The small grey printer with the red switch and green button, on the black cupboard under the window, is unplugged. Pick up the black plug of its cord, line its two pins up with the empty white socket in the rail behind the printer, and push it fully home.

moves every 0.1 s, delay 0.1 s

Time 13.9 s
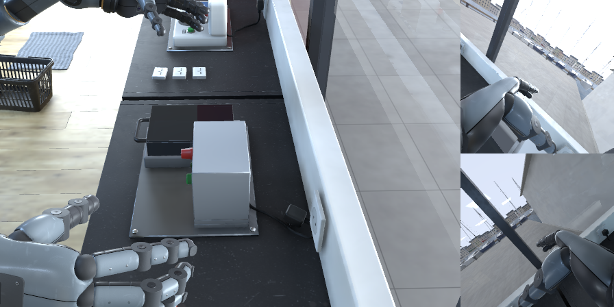C536 R478583334559529575579499438096t517487622i529606624m506607625r482607621e347600299 L476599496570536439435499424096t517513622i529394624m506393625r482393621e354622541

hold
Lm500502500
Lm500519499r501511502
Lm500544486r504542495
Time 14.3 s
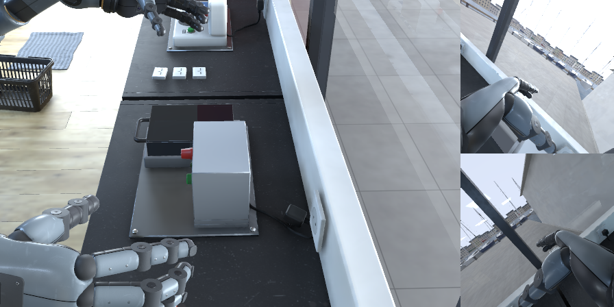C536 R478583334559529575579499438096t517487622i529606624m506607625r482607621e347600299 L476599496570536439435498424096t517513622i529394624m506394625r482393621e354622541

Li500501500m500556464r505563468
Lm500543457r504553450
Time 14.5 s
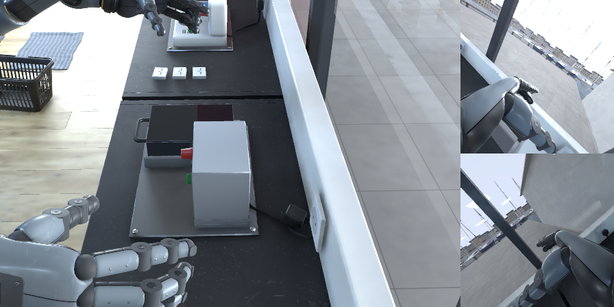C536 R478583334559529575579499438096t517487622i529606624m506607625r482607621e347600299 L476599496570536439435498424087t517513622i529394624m506425618r484420621e354622541

Lm500520468r501526455
hold
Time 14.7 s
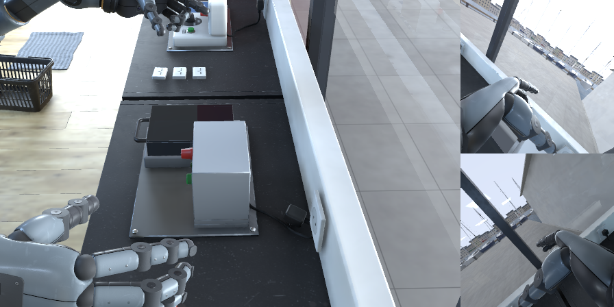C536 R478583334559529575579499438096t517487622i529606624m506607625r482607621e347600299 L476599496570536439435498424072t517513622i529395624m506454587r487459584e354622541

Lm500502493r500501493
R500500500 Li500501501m500500495r500499495
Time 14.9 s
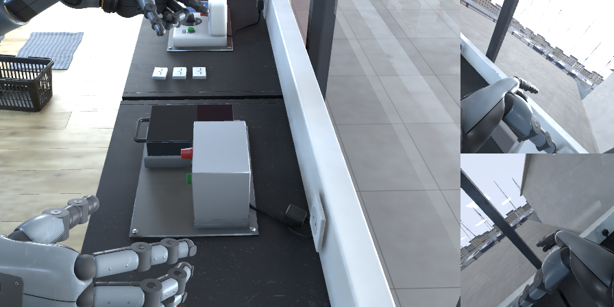C536 R478583334559529575579499438096t517487622i529606624m506607625r482607621e347600299 L476599496570536439435498424071t517513622i529395624m506456579r487461571e354622541

L508503493501500504500t500494502i499511502r500499496
L520507482503499510500t500489502i498517502
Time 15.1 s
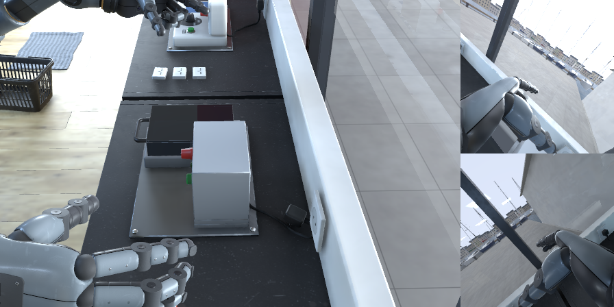C536 R478583334559529575579499438096t517487622i529606624m506607625r482607621e347600299 L476599496570537439435498424071t517513622i529395624m506456576r487460568e354622541

L526509477504499513500t500488501i499514500
L525509480504498512500t500488500i499509499
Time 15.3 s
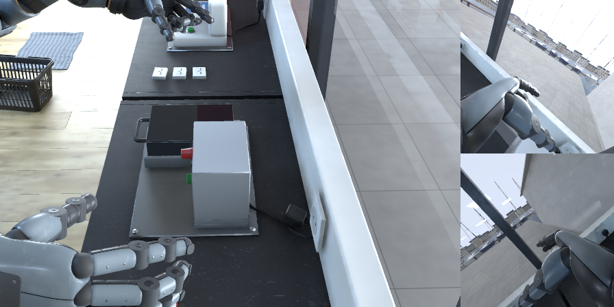C536 R477582334559529575579499438096t517487622i529606624m506607625r482607621e347600299 L481601491567544440435494424057t517505624i528408626m506456575r487460567e361617544

L521508483503498512500t500490500i499509500
L518507483503499512500t500488500i500506500e537447506
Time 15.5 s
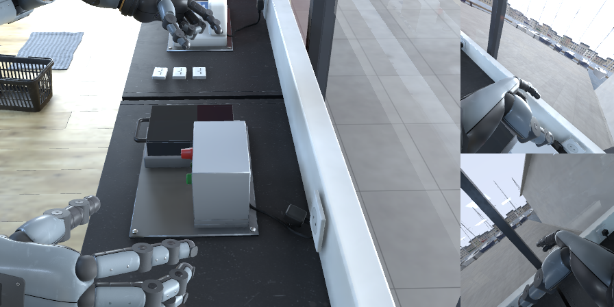C536 R478583334559529575579499438096t517487622i529606624m506607625r482607621e347600299 L486604487563551442437491423047t517498624i527413625m506456575r487460567e372608548

L517508484503499511500t500494500i500505500e536449500
L517509487503498510500t500496500e535467496
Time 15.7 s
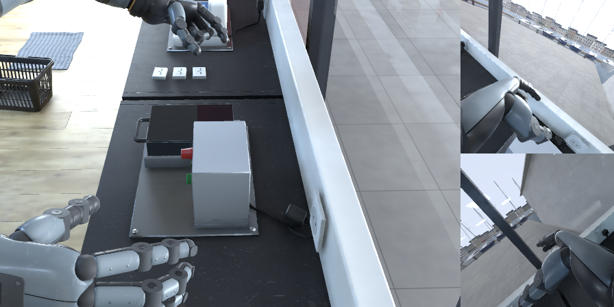C536 R478583334559529575579499438096t517487622i529606624m506607625r482607621e347600299 L490606484559558444439487422039t517492624i527418625m506456575r487460567e380597549

L518509488502499510500t500497500e538495494
L518509486502499511500t500496500i500506500m500500499
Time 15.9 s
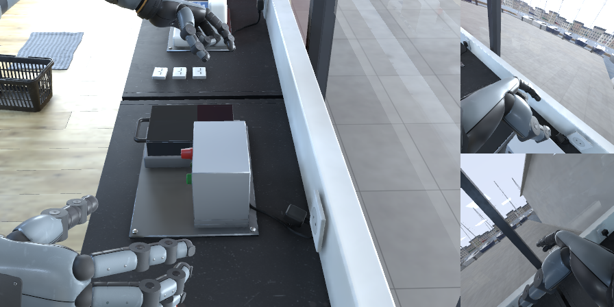C536 R478583334559529575579499438096t517487622i529606624m506607625r482607621e347600299 L493608481556563446441484421037t517490624i527419625m506456575r487460567e388589549

L517511484502499511500t501483498i499518497m500500497r500500497
L519514483502499512500t500501500i500501500m500501500r500501500
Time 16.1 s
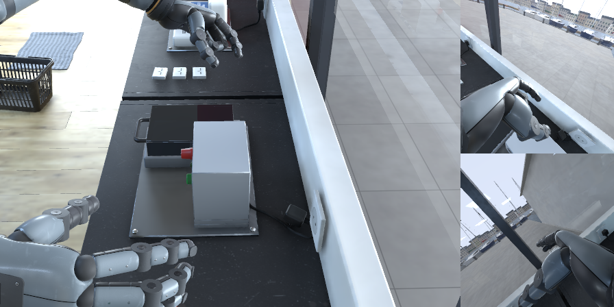C536 R478583334559529575579499438096t517487622i529606624m506607625r482607621e347600299 L497610478550568447444480420032t517488624i526422625m506456574r487460567e396592547

L528521477503499516500t500503500i501494500m500500501r500500501
L536530469503498519500
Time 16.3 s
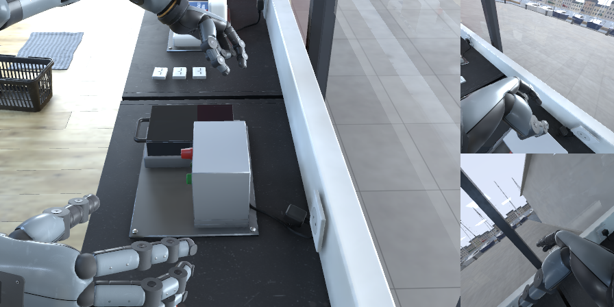C536 R478583334559529575579499438096t517487622i529606624m506607625r482607621e347600299 L501614475544574449447476419024t517483623i526428624m506456574r487460566e406596543

L538538466503498519500
L535542469502498517500
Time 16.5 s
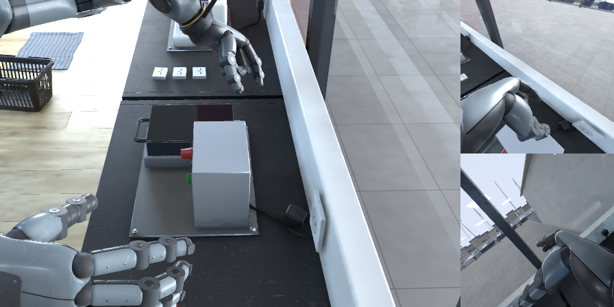C536 R478583334559529575579499438096t517487622i529606624m506607625r482607621e347600299 L509621468533581451452470418033t517488624i527420624m506456575r487460567e420600535

L530546474500499514500
L525549478499499511500
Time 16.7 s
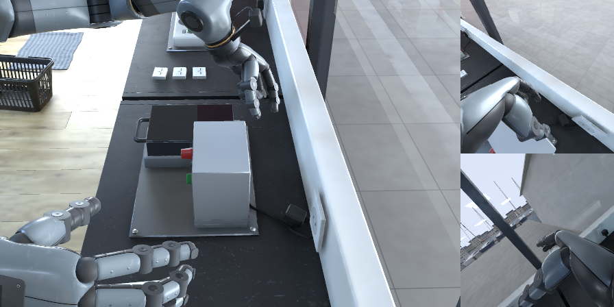C536 R478583333559529575579499438096t517487622i529606623m506607625r482607621e347600299 L517630461523585452457465417034t517488624i527420624m506456575r487460567e430602526

L520552483499499508500
L516553486499500506500
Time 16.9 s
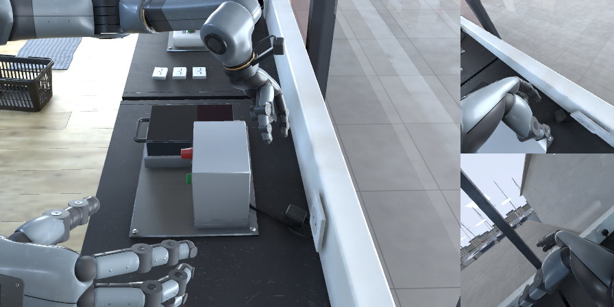C536 R478583334559529575579499438096t517487622i529606624m506607625r482607621e347600299 L521641457516586452460461417034t517488624i527420624m506456575r487460567e436605518

L511551490498500503500e504521482
L507545494e499522488
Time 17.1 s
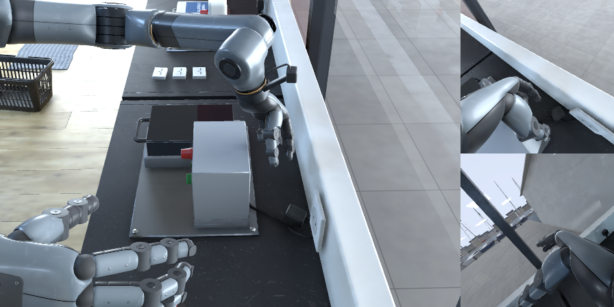C536 R478583334559529575579499438096t517487622i529606623m506607625r482607621e347600299 L525652454512587451462459417034t517488624i527420624m506456575r487460567e439608512

L503536497
L500527499
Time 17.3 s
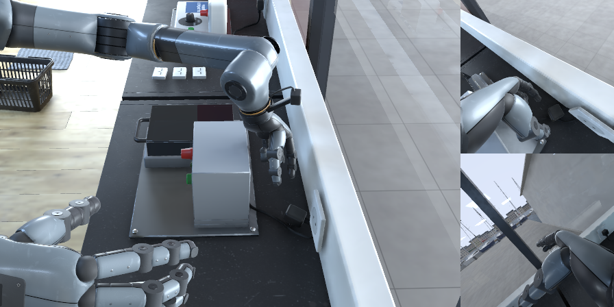C536 R478583334559529575579499438096t517487622i529606623m506607625r482607621e347600299 L526662452512586451462458418034t517488624i527420624m506456575r487460567e439613509

L499515500
hold
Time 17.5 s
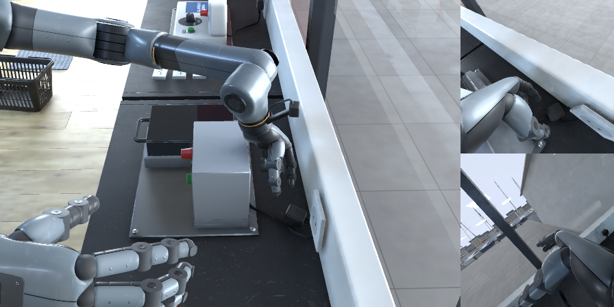C536 R478583334559529575579499438096t517487622i529606623m506607625r482607621e347600299 L526667452512586451462458418034t517488624i527420624m506456575r487460567e438616508

L500500500
hold
L501501500500499501500t500498500i500501500
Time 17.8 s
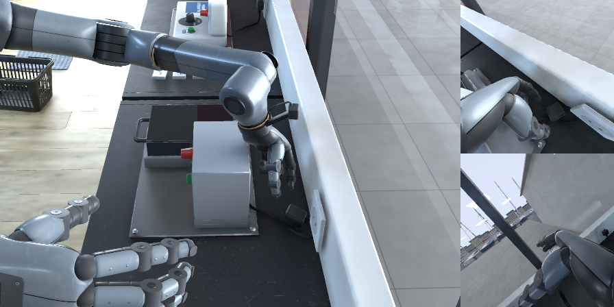C536 R478583334559529575579499438096t517487622i529606623m506607625r482607621e347600299 L526667452513586450462458418034t517488624i527420624m506456575r487460567e438616508

L504505496498498502500t500493500i500506500m500500499r500500499
L507510491496497502500t500498500i500501500m500501500
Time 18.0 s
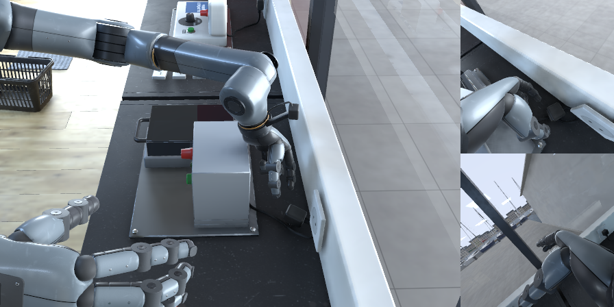C536 R478583334559529575579499438096t517487622i529606623m506607625r482607621e347600299 L526667452512586450463458417034t517488624i527420624m506456575r487460567e438616508

L509515490494497503500t500493500i500507500m500500499
L508518490494498504500t499502500i500498500m500500501
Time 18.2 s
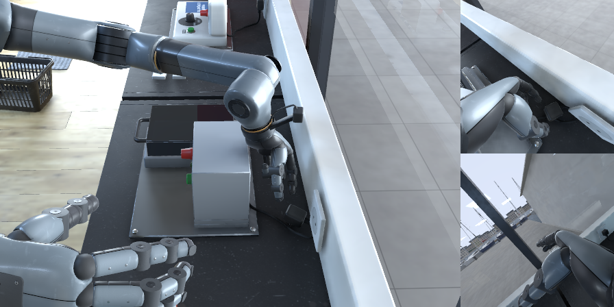C536 R478583334559529575579499438096t517487622i529606624m506607625r482607621e347600299 L527669450512585448465455418028t517484624i526423625m506456574r487460566e439617505

L507518492
L505515495t500504500r500500501
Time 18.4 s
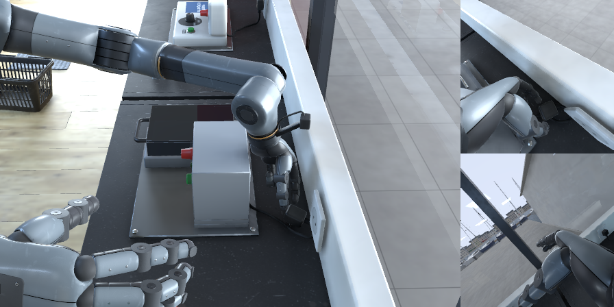C536 R478583334559529575579499438096t517487622i529606624m506607625r482607621e347600299 L529673448510583444468450420025t517482624i526425625m506456574r487460566e440618502

L504513497499500500500
L503510498
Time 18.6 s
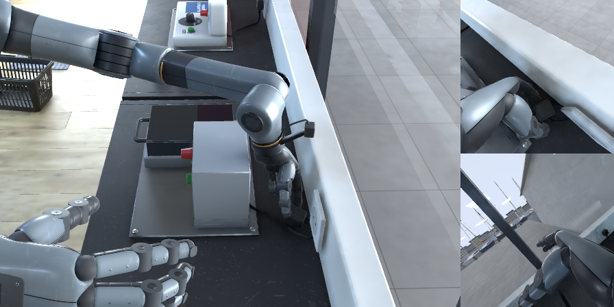C536 R478583334559529575579499438096t517487622i529606624m506607625r482607621e347600299 L531676447510582444468449420030t517485624i526422625m506456575r487460566e441619499

L502505499
hold
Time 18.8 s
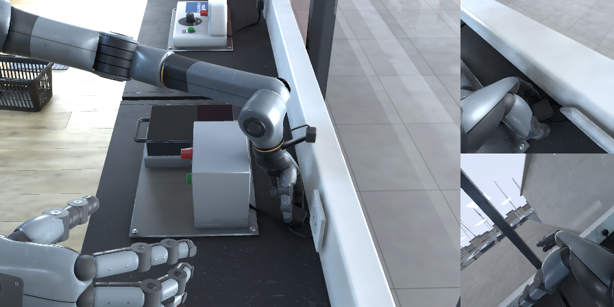C536 R478583334559529575579499438096t517487622i529606624m506607625r482607621e347600299 L531679446509582443468448421031t517486624i526421624m506456575r487460567e441619498

hold
L499500500t500496500i500503501
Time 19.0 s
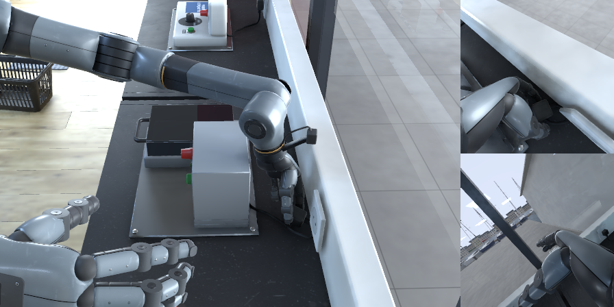C536 R478583334559529575579499438096t517487622i529606624m506607625r482607621e347600299 L532679446509582443468448421031t517486624i526421624m506456575r487460567e441619497

Lt500494500i500504501
Li500505500
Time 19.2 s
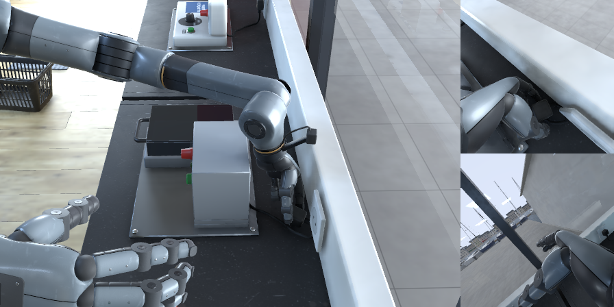C536 R478583334559529575579499438096t517487622i529606623m506607625r482607621e347600299 L531679446509582443468448421031t517486624i526422625m506456575r487460567e441619497

Lt500495500i500506500
Lt500499500i500503500
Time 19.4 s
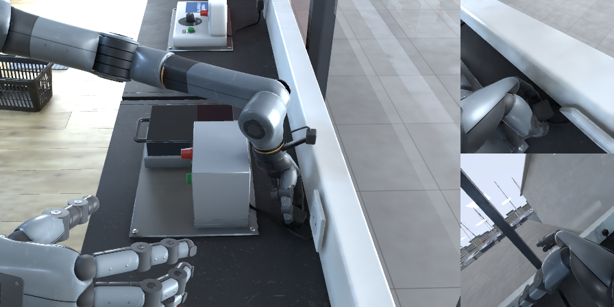C536 R478583334559529575579499438096t517487622i529606624m506607625r482607621e347600299 L531679446510582443468448420026t517482624i526424625m506456575r487460567e441619497

Lt501481496i498520495m500500498r500500498
Lt503464488i497535486m500500497r500500497
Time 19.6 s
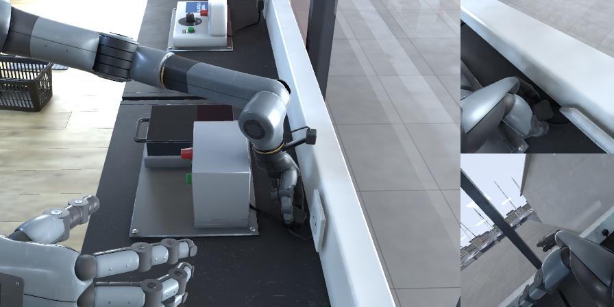C536 R478583334559529575579499438096t517487622i529606623m506607625r482607621e347600299 L531679446510582443468448420025t517482624i526425626m506456575r487460567e441619498

Lt505455481i496544478
Lt507459482i497540480m500500497r500500497
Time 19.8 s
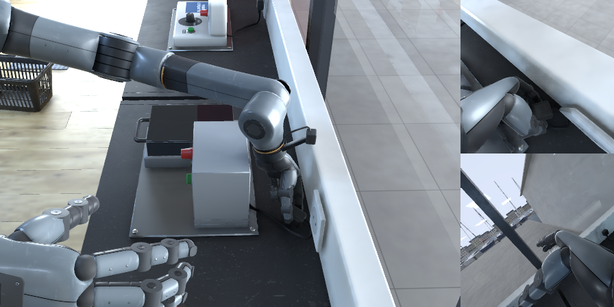C536 R478583334559529575579499438096t517487622i529606624m506607625r482607621e347600299 L531679446510582443468448420018t515477623i526429625m506456574r487460566e441619498

Lt510458481i497542478m500500497r500500497
Lm500500497r500500497
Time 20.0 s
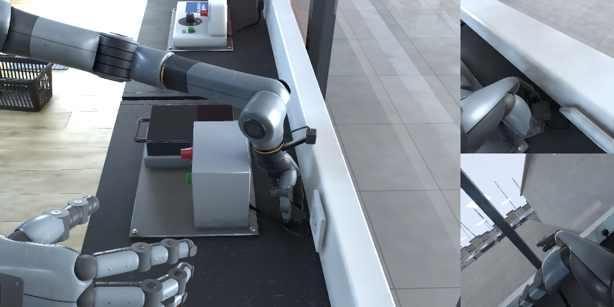C536 R478583334559529575579499438096t517487622i529606623m506607625r482607621e347600299 L531679446510582443468448421016t512475622i526430624m506456572r487460564e441619497

Lm500500497r500500497
Li496543478m500500497r500500497
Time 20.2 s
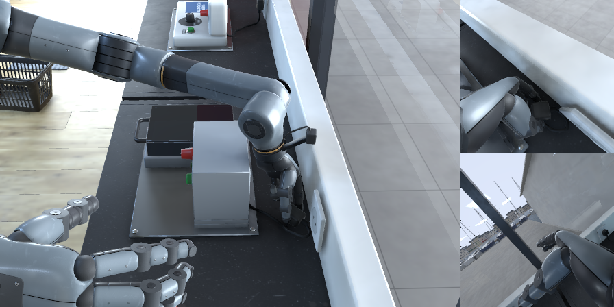C536 R478583334559529575579499438096t517487622i529606623m506607625r482607621e347600299 L531679446510582443468448420015t512474622i526429624m506456570r487460562e441619497

L499499501501501500500
L496493500505506501500t512459482m500500497r500499497
